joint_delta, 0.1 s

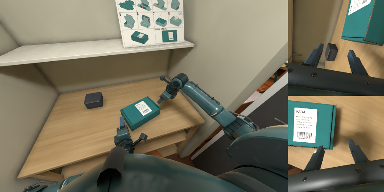R joints 33 40 -30 102 48 -84 -8, 529 -246 154, 39 18 -91, 62 -78 11, 60. L joints 24 20 -83 115 -50 -89 -3, 404 21 148, 97 2 -24, -24 -9 -97, 60. Torso joints 475. Base. Head -14 43. Camera 110 -20 608, 71 -17 -68, -24 -97 0

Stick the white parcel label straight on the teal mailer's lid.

R478522528512508524511502 B500500500
